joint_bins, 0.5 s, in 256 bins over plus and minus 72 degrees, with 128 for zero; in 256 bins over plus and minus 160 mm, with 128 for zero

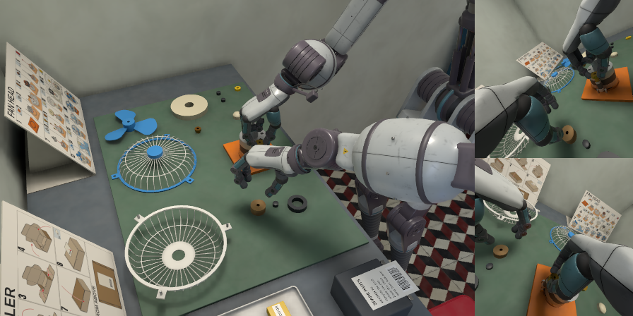R joints 26 19 -35 123 -4 -101 53, 557 -75 107, -1 3 -100, 96 -29 -1, 4, tips 21 39 152, 25 74 154, 8 53 86. L joints 90 50 -109 110 35 -23 46, 632 73 103, 14 -16 -98, -65 73 -21, 44, tips 21 -26 153, 34 -90 154, 9 -90 154. Torso joints 549. Base. Camera 943 701 844, -28 -68 -68, -92 40 -2

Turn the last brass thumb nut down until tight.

128 127 128 128 127 127 130 0 128 123 130 127 131 129 128 128 125 128 128 128 128 128 128 128 94 128 128 128 128 128 128 128 128 128 128 128 128 128
